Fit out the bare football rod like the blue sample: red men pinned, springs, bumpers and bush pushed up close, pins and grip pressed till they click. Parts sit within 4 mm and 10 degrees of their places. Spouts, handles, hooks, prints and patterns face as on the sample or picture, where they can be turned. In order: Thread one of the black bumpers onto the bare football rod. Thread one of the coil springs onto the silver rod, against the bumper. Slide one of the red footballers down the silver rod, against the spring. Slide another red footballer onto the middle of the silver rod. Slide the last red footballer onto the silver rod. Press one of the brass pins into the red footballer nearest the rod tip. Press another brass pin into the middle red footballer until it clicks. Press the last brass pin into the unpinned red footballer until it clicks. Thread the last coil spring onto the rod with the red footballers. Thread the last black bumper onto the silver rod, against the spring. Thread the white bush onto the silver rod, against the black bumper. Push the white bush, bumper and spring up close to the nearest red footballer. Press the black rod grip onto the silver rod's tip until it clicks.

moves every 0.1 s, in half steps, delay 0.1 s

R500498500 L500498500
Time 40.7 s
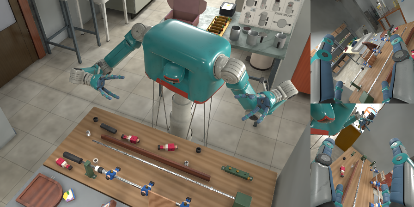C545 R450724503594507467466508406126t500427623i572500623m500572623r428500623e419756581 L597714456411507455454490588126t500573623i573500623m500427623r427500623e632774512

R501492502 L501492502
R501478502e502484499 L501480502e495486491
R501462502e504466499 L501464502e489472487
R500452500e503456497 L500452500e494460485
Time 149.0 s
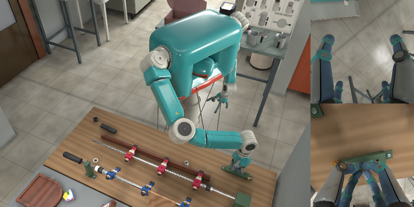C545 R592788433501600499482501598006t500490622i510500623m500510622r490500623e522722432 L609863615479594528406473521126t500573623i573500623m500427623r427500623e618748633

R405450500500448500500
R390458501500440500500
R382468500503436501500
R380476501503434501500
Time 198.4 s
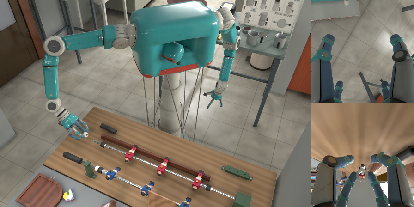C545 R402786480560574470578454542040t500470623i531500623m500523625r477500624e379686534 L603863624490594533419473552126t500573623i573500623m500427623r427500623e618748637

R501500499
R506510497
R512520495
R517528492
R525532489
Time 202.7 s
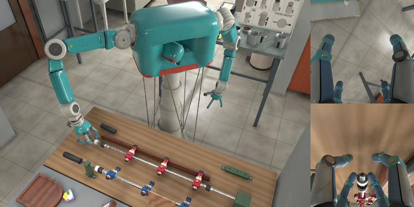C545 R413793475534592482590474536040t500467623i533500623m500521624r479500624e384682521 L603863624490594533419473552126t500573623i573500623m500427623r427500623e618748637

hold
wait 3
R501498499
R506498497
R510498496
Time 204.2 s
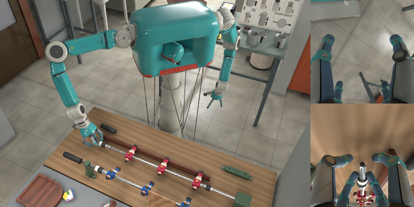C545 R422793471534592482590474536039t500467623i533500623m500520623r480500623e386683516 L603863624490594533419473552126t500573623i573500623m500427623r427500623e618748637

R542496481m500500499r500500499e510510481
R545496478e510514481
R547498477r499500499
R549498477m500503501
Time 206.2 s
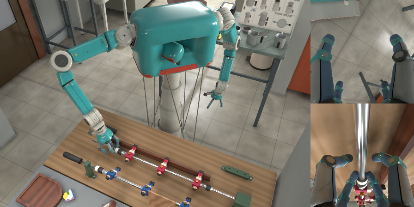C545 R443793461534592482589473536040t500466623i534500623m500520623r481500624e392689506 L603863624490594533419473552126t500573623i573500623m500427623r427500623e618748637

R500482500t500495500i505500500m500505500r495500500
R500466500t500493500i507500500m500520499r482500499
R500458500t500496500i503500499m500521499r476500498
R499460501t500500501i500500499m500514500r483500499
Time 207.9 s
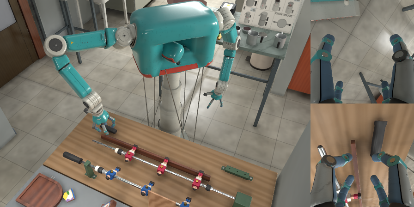C545 R430785495514599508595485526056t500465623i534500623m500535623r466500623e386675517 L603863624490594533419473552126t500573623i573500623m500427623r427500623e618748637

R477514558514502512500
R487508533508502506500
R493502517
R500498506501500501500
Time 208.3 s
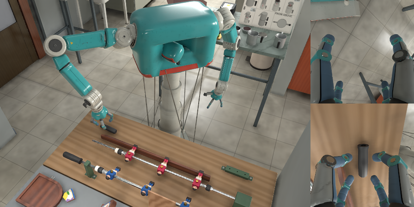C545 R427787502509599513596488524055t500466623i535500623m500535623r466500623e386676518 L603863624490594533419473552126t500573623i573500623m500427623r427500623e618748637

hold
hold
hold
hold
R504510499
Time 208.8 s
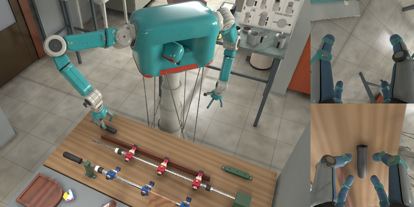C545 R427787502509599513596488524055t500466623i535500623m500535623r466500623e386676518 L603863624490594533419473552126t500573623i573500623m500427623r427500623e618748637

R509522498
R513534499e508532476
R516542499e511536471
R513538499
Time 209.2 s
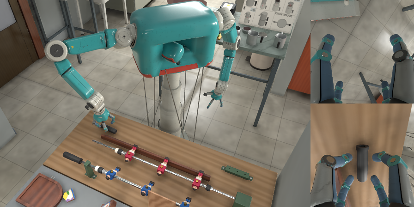C545 R430795501509599513596488524055t500466623i535500623m500535623r466500623e387682514 L603863623490594533419473552126t500573623i573500623m500427623r427500623e618748637

R505530503
R503520503
R501512501
R501504501
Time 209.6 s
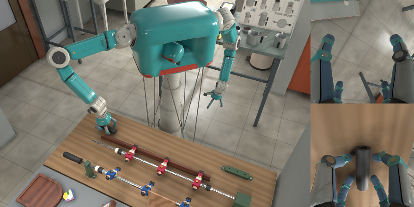C545 R431799502509599513596488524055t500466623i535500623m500535623r466500623e388687512 L603863624490594533419473552126t500573623i573500623m500427623r427500623e618748637

hold
hold
R500498500t500505500i495500500m500495500r506500500
hold
Rt500505500i495500500
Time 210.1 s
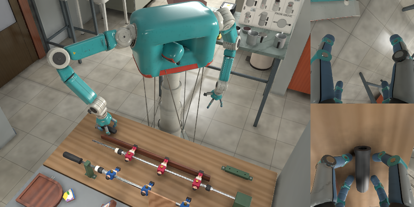C545 R431800502509599513596488524049t500469623i532500623m500532623r469500623e388687512 L603863624490594533419473552126t500573623i573500623m500427623r427500623e618748637

Rt500506500i495500500m500495500r506500500
Rt500505500i495500500m500495500r506500500
Rt500505500i495500500r506500500
Rt500505498i493500498m500493498r508500497
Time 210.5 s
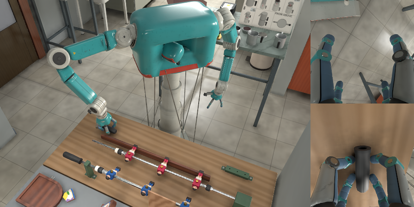C545 R431800502509599513596488524042t500473624i529500624m500529623r473500624e388687512 L603863624490594533419473552126t500573623i573500623m500427623r427500623e618748637

Rt500516493i477500490m500478490r523500489
Rt500526485i465500478m500465479r535500477
Rt500528484i462500475m500462476r538500474
Ri464500476m500464477
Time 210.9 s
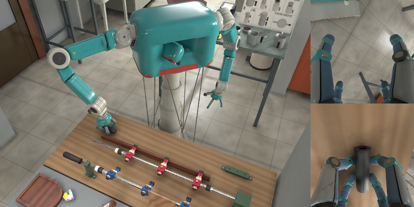C545 R431800502509599513596488524035t500476622i525500622m500525622r476500622e388687512 L603863624490594533419473552126t500573623i573500623m500427623r427500623e618748637

Rt500526485i464500477m500465478r536500476
hold
hold
R499480499500498500500
R496462496500494500500
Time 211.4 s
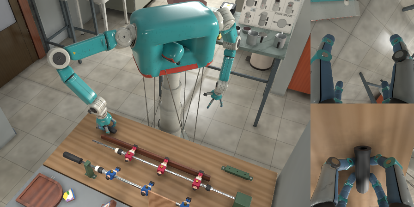C545 R431798502509599513596488525035t500477622i525500622m500525621r477500622e388686512 L603863623490594533419473552126t500573623i573500623m500427623r427500623e618748637

R489458491495474497500
R482462489490452495500
R477468486489436497500
R474472486486426496500
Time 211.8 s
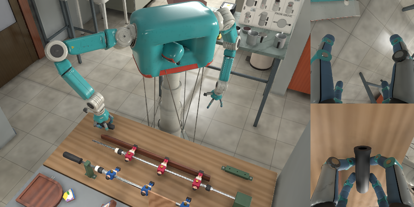C545 R427790499507599510583489555035t500477622i525500622m500525621r477500622e386679516 L603863624490594533419473552126t500573623i573500623m500427623r427500623e618748637

R474480486486422496500
R474486486487422498500
R474492486489424499500
R475498485489424502500
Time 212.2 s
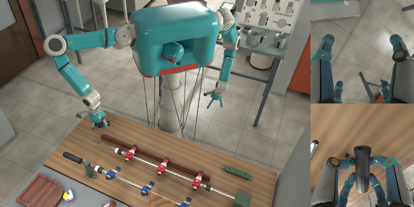C545 R421787496504600502532497595035t500477622i525500622m500525621r477500622e386675519 L603863624490594533419473552126t500573623i573500623m500427623r427500623e618748637

R475502485490422504500
R474502486490422504500
R474502486490422507500
R474502486490424507500
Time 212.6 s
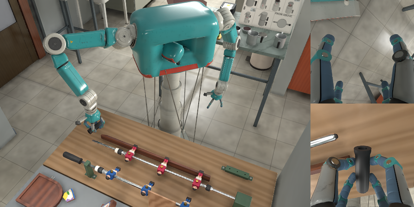C545 R415788492500600495473505596035t500477622i525500622m500525621r477500622e385674520 L603863624490594533419473552126t500573623i573500623m500427623r427500623e618748637

R475504485493424507500e503496495
R475504485492422510500
R477502483494422511500
R474504489495424512500
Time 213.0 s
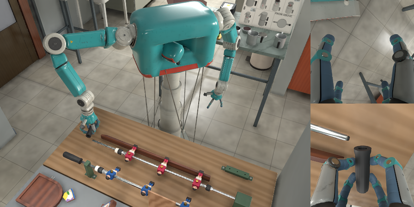C545 R409789488496599489424504565035t500477622i525500622m500525621r477500622e385673520 L603863624490594533419473552126t500573623i573500623m500427623r427500623e618748637

R475502487495424512500
R474502486495424515500
R474504486495424515500
R475504485496424517500
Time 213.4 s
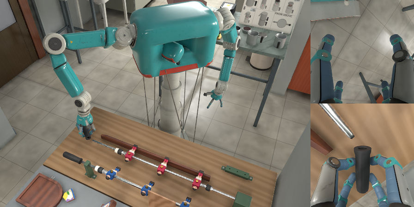C545 R404790486493598483402497520035t500477622i525500622m500525621r477500622e385674520 L603863624490594533419473552126t500573623i573500623m500427623r427500623e618748637

R477502486498430518500
R479502489498438515500
R486502491499454511500
R490500495500470508500
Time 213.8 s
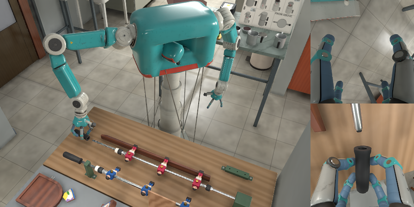C545 R400791483491597477404485475035t500477622i525500622m500525621r477500622e385674520 L603863624490594533419473552126t500573623i573500623m500427623r427500623e618748637

R495498497
hold
R500496500500500500500
hold
hold
